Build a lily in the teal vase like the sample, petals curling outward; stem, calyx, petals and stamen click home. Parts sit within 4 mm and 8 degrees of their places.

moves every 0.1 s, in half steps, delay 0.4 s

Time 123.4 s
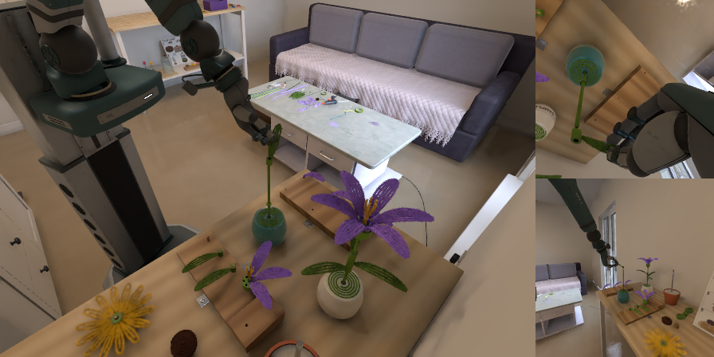C542 R501583374571532438503588548000t516539624i524552625m506554625e410474415

R498512500
R498512500
R498508500
R498504500
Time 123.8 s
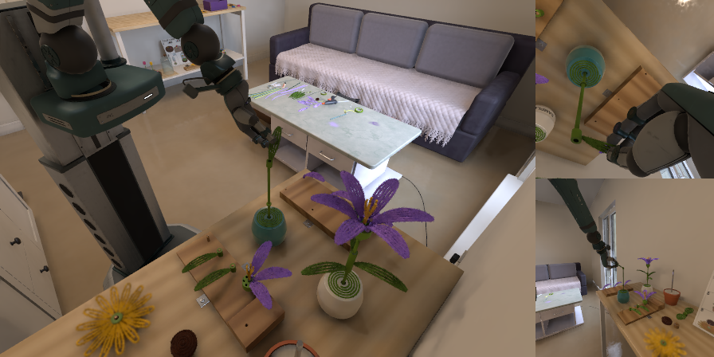C542 R501585374571532437503588548000t516538624i524552625m506554625e411475415

hold
hold
Rt503508497i498495498m500496498
Rt501503499i499498499m500499499
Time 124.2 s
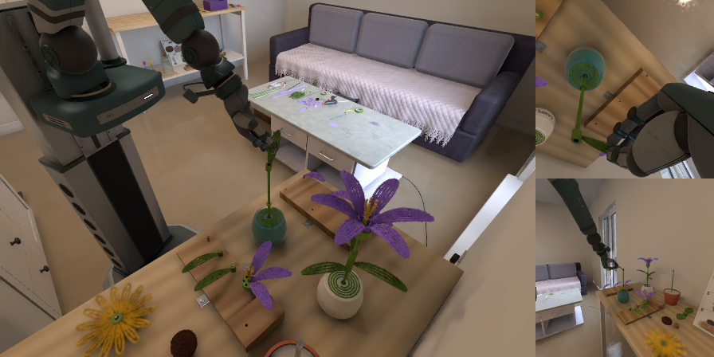C542 R500587374571532437503588548000t516538624i524552625m506554625e412475414

Rt500499500i500501500m500501500
Rt500497500i500503500m500503500
Rt500496500i500504500m500505500
Rm500504500
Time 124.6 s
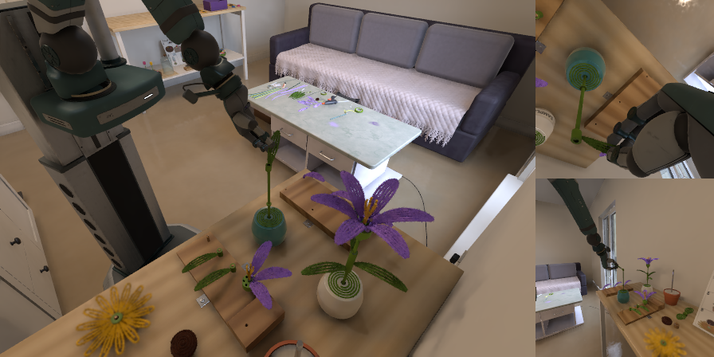C542 R500587374571532437503588548001t516538624i524552625m506554625e412475414

Rt500499500i500505500
Ri500504500m500501500
Rm500501500
Rt500499500
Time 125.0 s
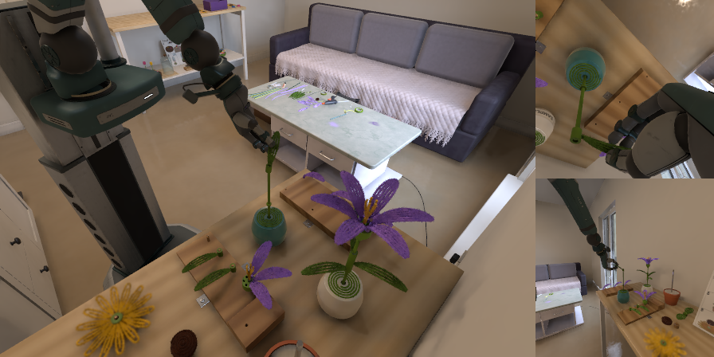C542 R500587374571532437503588548008t515534624i524556625m506559625e412475414

hold
R498502500498498498500
R498504500492494496500
R498508498488488496500
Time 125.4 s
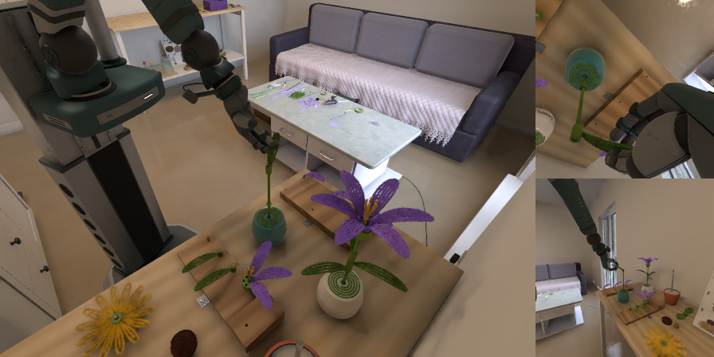C542 R500587374571532437503588548011t515534624i524560625m506560625e412475414

R498510498484486494500
R498512498482486494500
R496512498482486494500
R496512498482486494500
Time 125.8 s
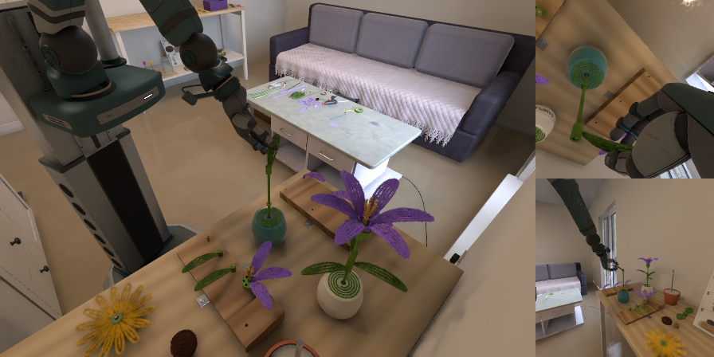C542 R500588374575527439502590543012t515533624i524560625m506560625e413476414

R496512498482486494500
R498520498486490496500
R498532500490492496500
R500542500494496498500
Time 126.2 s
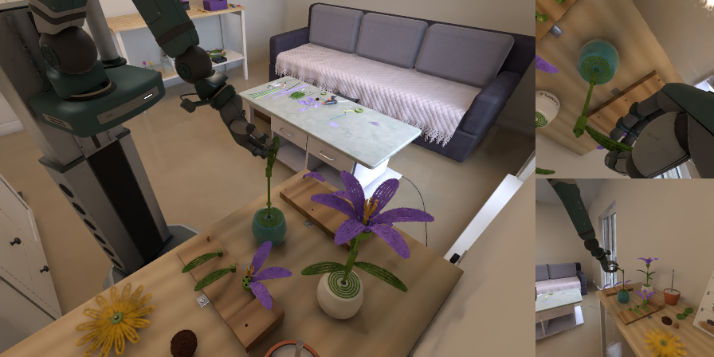C542 R500590374582516444503595532012t515533624i524560625m506560625e416477412

R500550500
R500552500
R498552500
R500550500
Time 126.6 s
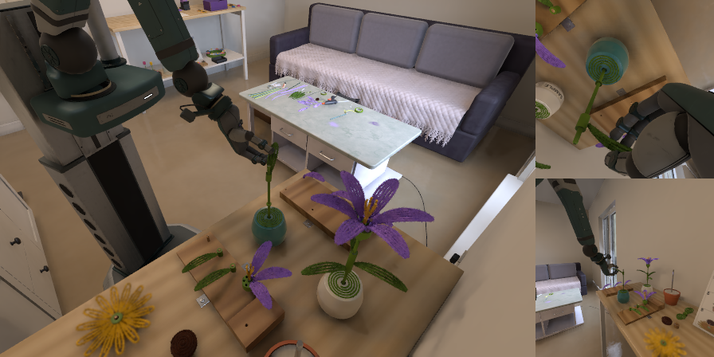C542 R500596374585510448504597524012t515533624i524560625m506560625e422481410

R500548500
R500540500
R500530500
R498516500
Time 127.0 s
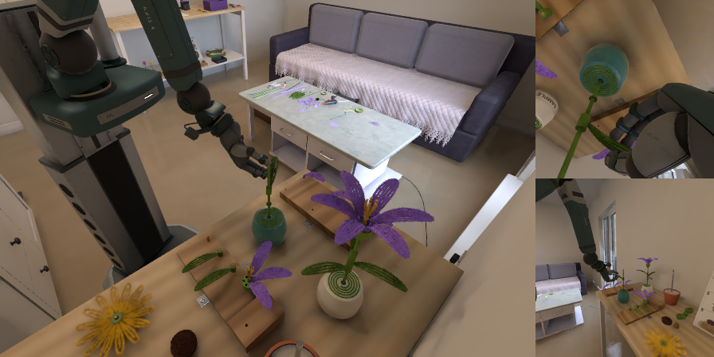C542 R500606374585510448504597524012t515533624i524560625m506560625e431488407

hold
hold
hold
Rt500488500i500513500m500513500
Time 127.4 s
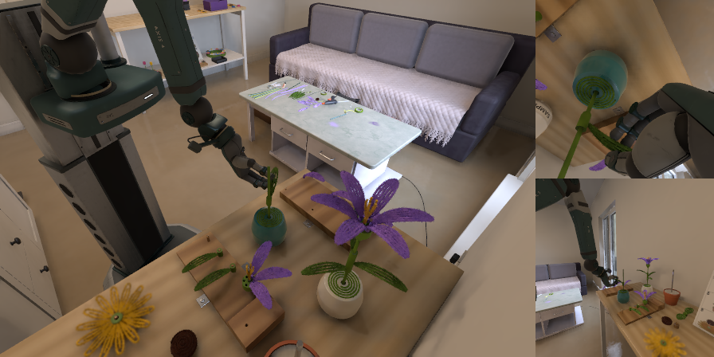C542 R500613374585510448504597524012t515533624i524560625m506560625e435493405

Rt500483500i500517500m500517500
hold
hold
hold
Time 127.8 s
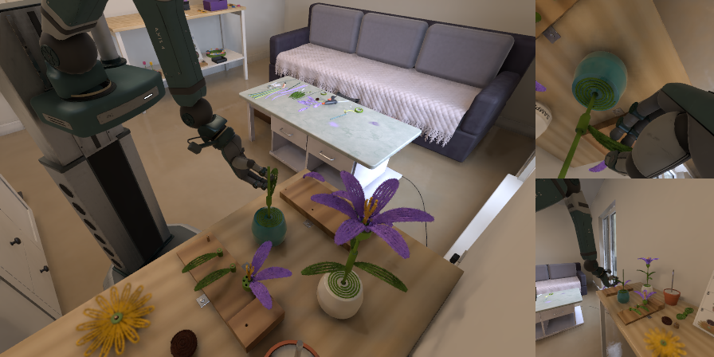C542 R500613374585510448504597524017t515531624i524563625m506563625e435493405

hold
hold
hold
hold
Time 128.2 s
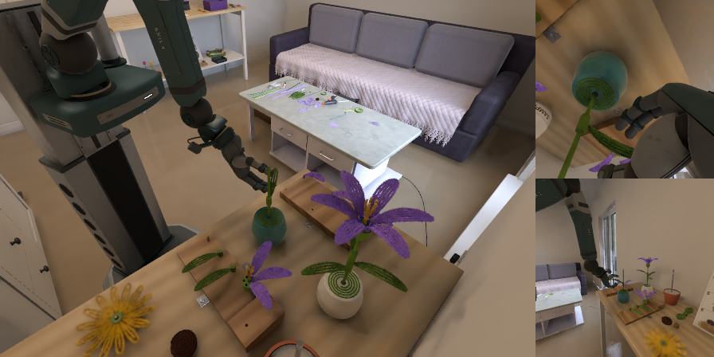C542 R500613374585510448504597524046t515516624i524577625m506577625e435493405

hold
R494498504
R482496512
R474492518502500502500
R476490520506500506500
R488492518512504512500
R506492512520508520500
R520492508524512526500
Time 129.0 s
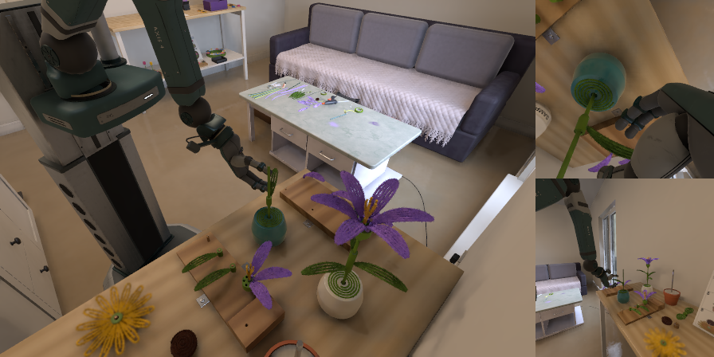C542 R497612375585510448503597525046t515516624i524577625m506577625e434492406

R526492508524512528500
R528494508522514530500
R528494506522514530500
R528494506520516530500
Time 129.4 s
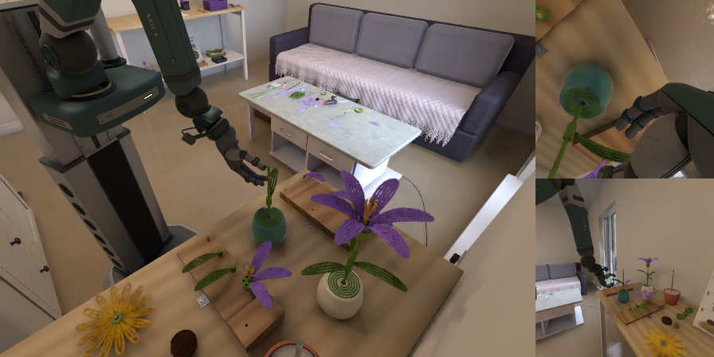C542 R496611378581524447494594534046t515516624i524577625m506577625e429486409

R526494508520516532500
R526500508518516530500
R522510506514514526500
R516522504510510518500
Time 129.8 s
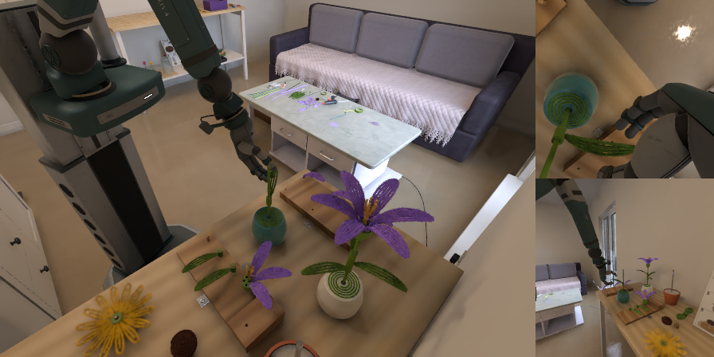C542 R502611380566551445478583552046t515516624i524577625m506577625e429486411

R508532502
R502530500
R498516500500500500500
R492504502
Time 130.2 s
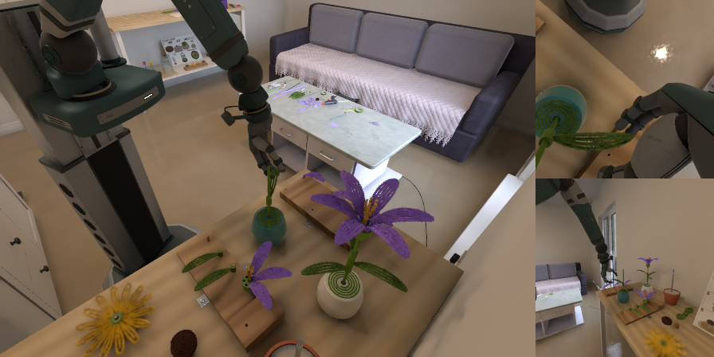C542 R505612381551567445470573562046t515516624i524577625m506577625e434491410

R478500506
R462498508
R450498510500502500500
R444500503
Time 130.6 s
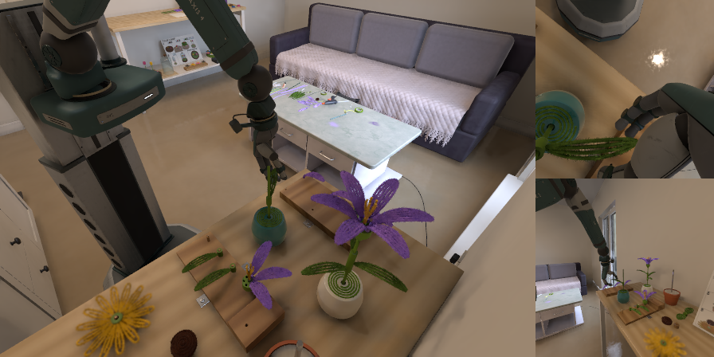C542 R506617381548569445469572563046t515516624i524577625m506577625e437493410

R444500495500504500500
R446500485500508500500
R450500476500510500500
R456500468500512502500
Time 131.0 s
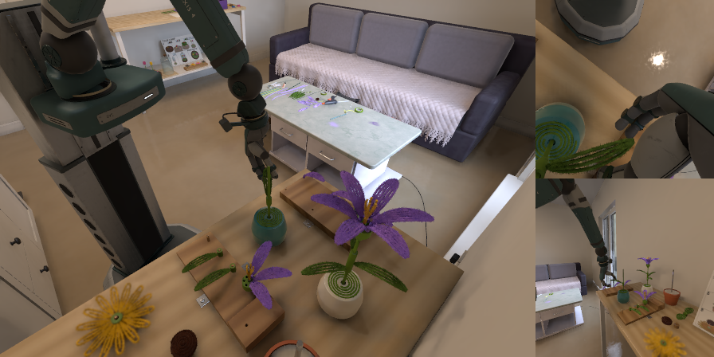C542 R497617383548568445470572563046t515516624i524577625m506577625e432489410

R466500464500512502500
R476500462500510500500
R484500464500508500500
R490500470500508500500
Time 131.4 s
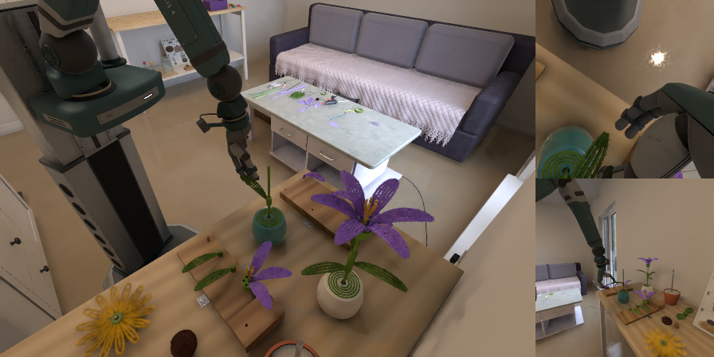C542 R486617379545568442473572564046t515516624i524577625m506577625e428486408

R494500474500508500500
R496500482
R496500490
R496494502
